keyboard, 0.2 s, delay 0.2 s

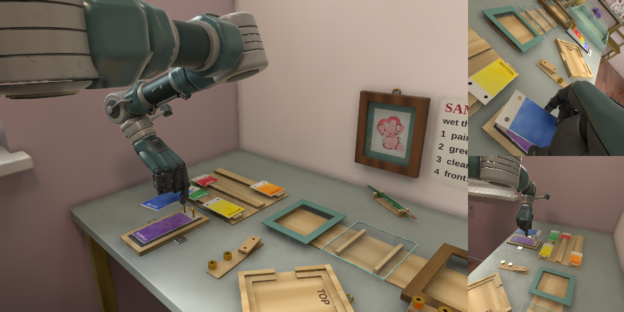R -156 368 746, -1 100 0, 80 1 -60, 35, tips 15 12 125, 15 80 126, 6 44 72, -9 41 64, -21 39 58. Base. Camera 449, -1 35 94, 100 4 0

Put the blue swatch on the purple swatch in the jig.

> f3 s1 e1 x3
